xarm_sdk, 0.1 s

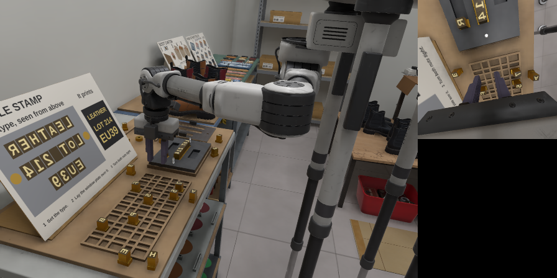R 588 199 90, 0 0 -100, -100 0 0, 30. Base. Camera 268 891 502, 22 -88 -42, -96 -27 6
arm.set_servo_cartesian([588.3, 198.6, 90.0, -180.0, -0.3, -90.0])
arm.set_gripper_position(233)
base.move(0.0, 0.0, 0.0)

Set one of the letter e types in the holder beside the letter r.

arm.set_servo_cartesian([575.7, 258.5, 89.9, -180.4, -0.3, -90.9])
